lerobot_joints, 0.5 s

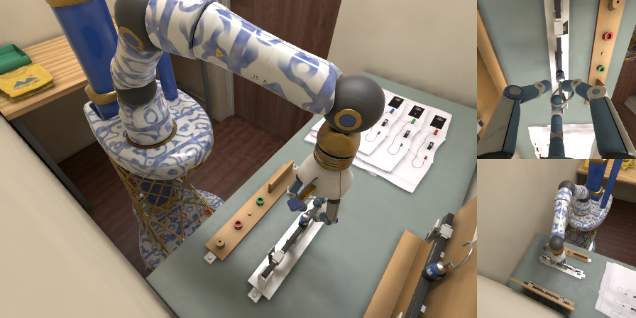R joints 10 40 32 71 -22 74 -131, 604 83 155, 0 -1 -100, -90 45 -1, 20, tips 0 -18 146, 15 9 146, -15 9 146. Torso joints 516. Base. Camera 710 -205 613, -50 44 -75, 68 74 -2
{"j1.pos": 9.7, "j2.pos": 40.4, "j3.pos": 32.4, "j4.pos": 71.3, "j5.pos": -21.8, "j6.pos": 74.4, "j7.pos": -131.3, "grip.pos": 14, "thumb_x.pos": 0.0, "thumb_y.pos": -18.4, "thumb_z.pos": 146.4, "index_x.pos": 15.5, "index_y.pos": 8.7, "index_z.pos": 146.1, "middle_x.pos": -15.3, "middle_y.pos": 9.2, "middle_z.pos": 146.2, "t1.pos": 515.7, "forward.pos": 0.0, "left.pos": 0.0, "turn_left.pos": 0.0}

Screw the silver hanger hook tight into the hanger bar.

{"j1.pos": 3.0, "j2.pos": 36.0, "j3.pos": 18.2, "j4.pos": 74.8, "j5.pos": -11.6, "j6.pos": 71.4, "j7.pos": -69.3, "grip.pos": 14, "thumb_x.pos": 0.0, "thumb_y.pos": -17.7, "thumb_z.pos": 146.3, "index_x.pos": 15.7, "index_y.pos": 9.2, "index_z.pos": 147.0, "middle_x.pos": -16.3, "middle_y.pos": 9.2, "middle_z.pos": 146.2, "t1.pos": 515.7, "forward.pos": -0.1, "left.pos": 0.0, "turn_left.pos": 0.0}
